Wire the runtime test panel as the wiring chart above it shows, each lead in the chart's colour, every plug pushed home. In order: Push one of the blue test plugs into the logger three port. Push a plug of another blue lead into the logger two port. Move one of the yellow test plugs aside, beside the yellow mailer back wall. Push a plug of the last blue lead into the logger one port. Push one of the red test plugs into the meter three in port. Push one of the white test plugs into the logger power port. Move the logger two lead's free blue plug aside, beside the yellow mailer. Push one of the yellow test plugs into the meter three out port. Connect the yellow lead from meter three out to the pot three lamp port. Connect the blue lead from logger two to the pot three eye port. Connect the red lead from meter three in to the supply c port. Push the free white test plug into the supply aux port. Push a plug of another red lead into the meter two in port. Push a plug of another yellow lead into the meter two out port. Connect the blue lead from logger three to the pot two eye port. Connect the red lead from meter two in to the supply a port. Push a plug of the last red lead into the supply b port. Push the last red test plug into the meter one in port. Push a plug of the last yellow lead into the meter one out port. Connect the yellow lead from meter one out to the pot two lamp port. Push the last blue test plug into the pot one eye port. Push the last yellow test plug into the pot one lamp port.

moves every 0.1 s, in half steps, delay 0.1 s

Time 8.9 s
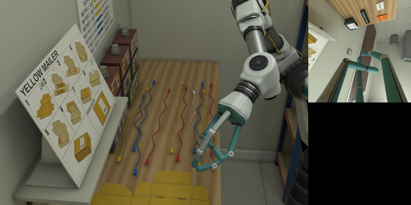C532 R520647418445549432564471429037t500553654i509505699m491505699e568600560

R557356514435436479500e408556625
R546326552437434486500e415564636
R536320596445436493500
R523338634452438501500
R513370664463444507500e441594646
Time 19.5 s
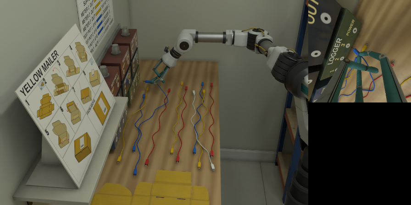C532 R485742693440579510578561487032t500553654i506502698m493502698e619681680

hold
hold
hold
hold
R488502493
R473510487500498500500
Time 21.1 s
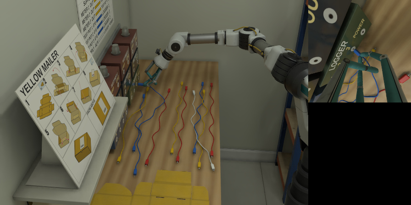C532 R475745693439579508579561490034t500553654i506506698m493506699e609679679

hold
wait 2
R490492498
R481488499
R472484500
R468484500
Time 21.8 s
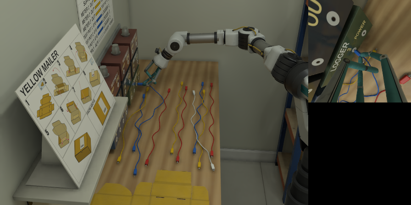C532 R474744693440579508579561490038t500553654i506509699m494510699e607678678

R465482501i486490494m514489494
R466484500i487487494m514486494
R475488499i486489494m515488494
R482494497
R500504496
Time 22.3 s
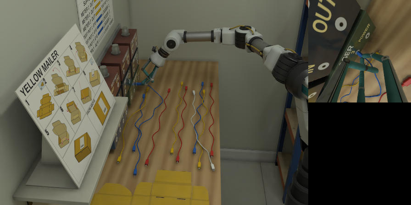C532 R471742694441580508580560489045t500553654i505515699m493516700e603677677

R516512493
R517514494
R511508494
R504502495
Ri485497495m514496495
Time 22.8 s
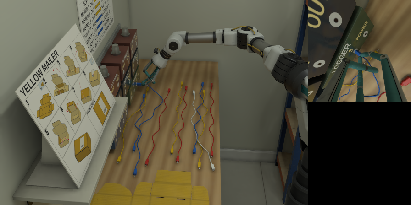C532 R473744693439579508579561490033t500553654i506505698m494506699e607678678

R500498496499500502500
Rm514497495
Ri504502500m497502500
R501498498i505503500m495503500
Ri507503500m493503500
Rm493502501
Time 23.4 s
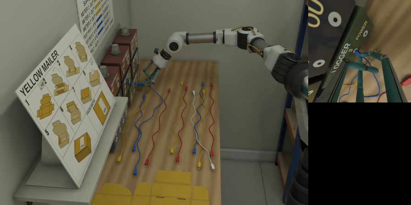C532 R473744693439579508578562490038t500553654i509507698m491508698e607678678

Ri501500501m499499501
Ri498498501m503498501
Rm504497500
Ri498498501
hold
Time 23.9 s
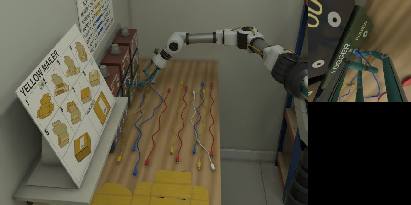C532 R473744693439579508578562490039t500553654i510506700m490507700e607678678

Rm502498500
Rm503497500
Rm504496500
Rm504496499
Rm504496498
Rm504496497
Rm503497496
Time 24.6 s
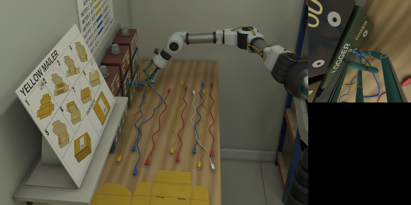C532 R473744693439579508578562490037t500553654i510506700m491505700e607678678

R503494497i498499499
R512478496m502498497
R524458494500502500500i497499499m501499500
R536446490498514499500i499500500m499501503
R544446485496526500500i501500500m498502503
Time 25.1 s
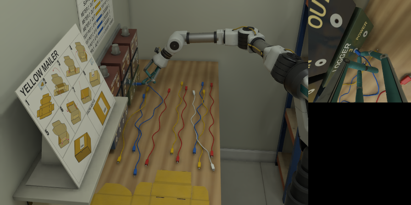C532 R476739693439579509578562488035t500553654i508505699m492504698e610679679

R540456486496530500500
R526472489497522501500e513506501
Re498506499
hold
hold
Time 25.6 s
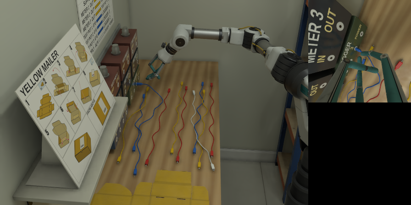C532 R481734692440579516575562476036t500553654i509505699m491505699e614680679

hold
R513488494497510501500
R522480487497522501500
R530476473495536502500
R529480460495544502500
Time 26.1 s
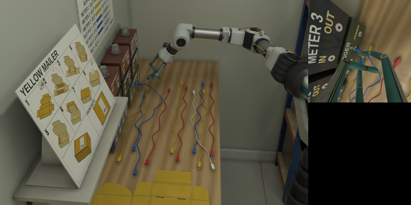C532 R484732690442579521572562467036t500553654i509505699m491505699e616680680

R523488447494548504500
R514498441494550504500
R509506439494550504500
R501512438494550504500
R494514440494550504500
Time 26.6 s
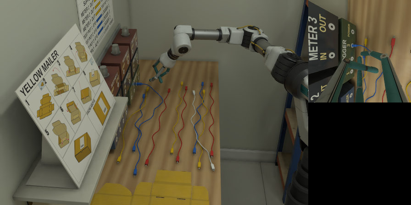C532 R487732680449578536553562442037t500553654i509505699m491505699e610677679

R489516440496548505500
R482516441496548505500
R477516444495550507500
R473516449495550507500
R468516451497550507500
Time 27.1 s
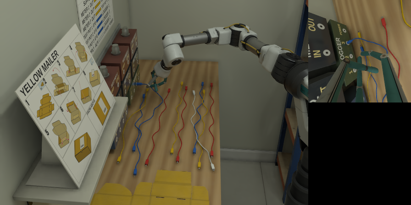C532 R483737669462578550527561425037t500553654i509505699m491505699e591672674

R465516452498550506500e392472447
R463516451500548506500e391474438
R462516453500542506500e404476439
R465516456500536506500
R474512466499524504500
